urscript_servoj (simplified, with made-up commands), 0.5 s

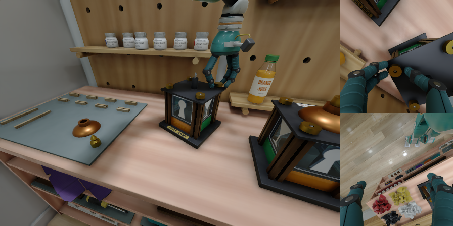R joints 109 108 -72 133 122 -98 -39, 269 -326 386, 0 0 -100, 0 100 0, 126, tips 0 -75 146, 12 74 147, -12 74 147. L joints 85 51 -73 70 -91 84 -169, 577 237 181, 3 0 -100, -90 43 -3, 33, tips 0 25 145, 12 -25 147, -12 -24 146. Torso joints 481. Base. Head 45 32. Camera 171 63 318, 60 60 -53, 71 -71 0
right: servoj([1.9020, 1.8863, -1.2613, 2.3194, 2.1213, -1.7019, -0.6826])
right: rq_move(0)
right: set_thumb([0.000, -0.075, 0.146])
right: set_index([0.012, 0.074, 0.147])
right: set_middle([-0.012, 0.074, 0.147])
left: servoj([1.4843, 0.8922, -1.2683, 1.2270, -1.5851, 1.4627, -2.9474])
left: rq_move(188)
left: set_thumb([0.000, 0.025, 0.145])
left: set_index([0.012, -0.025, 0.147])
left: set_middle([-0.012, -0.024, 0.146])
set_torso([0.481])
set_base([0.000, 0.000, 0.0000])
set_head([0.7848, 0.5586])

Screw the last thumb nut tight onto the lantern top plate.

left: servoj([1.4878, 0.8788, -1.2669, 1.2073, -1.5853, 1.4704, -2.6309])
left: rq_move(187)
left: set_middle([-0.012, -0.025, 0.146])
set_base([0.000, 0.000, -0.0001])
set_head([0.7827, 0.5592])
